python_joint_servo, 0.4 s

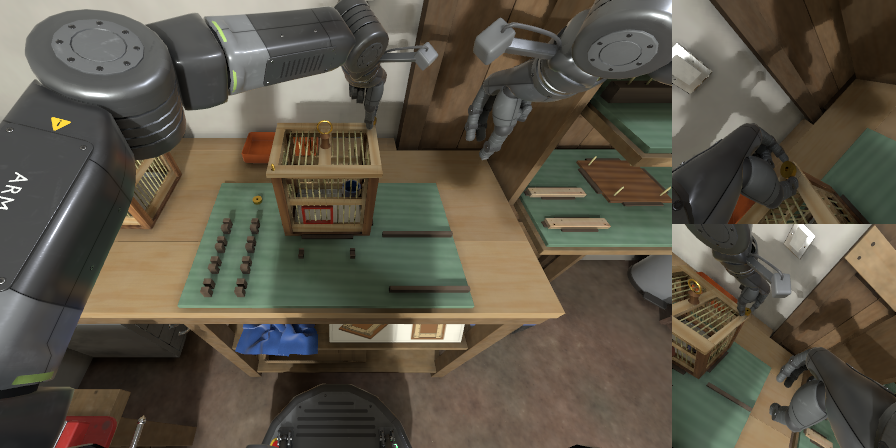R joints 123 58 -102 118 -101 77 -119, 459 -231 1128, 0 0 -100, 100 0 0, 30, tips 15 24 125, 24 69 125, 6 69 125, -10 40 66, -21 39 60. L joints 106 -1 -108 54 85 -54 47, 643 -77 1059, 4 -3 -100, -96 26 -5, 13, tips 17 -27 124, 16 -66 125, 7 -44 69, -10 -42 61, -22 -40 56. Torso joints 311. Base. Head 0 50. Camera 83 -2 1396, 62 0 -79, 0 -100 0
right.servo_j([2.147, 1.016, -1.776, 2.057, -1.760, 1.341, -2.073])
right.gripper.move(0.030)
right.move_thumb(0.015, 0.024, 0.125)
right.move_index(0.024, 0.069, 0.125)
right.move_middle(0.006, 0.069, 0.125)
right.move_ring(-0.010, 0.040, 0.066)
right.move_little(-0.021, 0.039, 0.060)
left.servo_j([1.858, -0.019, -1.878, 0.945, 1.484, -0.943, 0.824])
left.gripper.move(0.013)
left.move_thumb(0.017, -0.027, 0.124)
left.move_index(0.016, -0.066, 0.125)
left.move_middle(0.007, -0.044, 0.069)
left.move_ring(-0.010, -0.042, 0.061)
left.move_little(-0.022, -0.040, 0.056)
torso.move(0.311)
base.move(0.000, 0.000, 0.000)
head.move(0.001, 0.874)

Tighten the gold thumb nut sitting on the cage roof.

right.move_middle(0.006, 0.070, 0.125)
left.gripper.move(0.000)
left.move_thumb(0.014, -0.041, 0.121)
left.move_index(0.018, -0.051, 0.121)
left.move_middle(0.007, -0.045, 0.069)
left.move_little(-0.021, -0.040, 0.055)
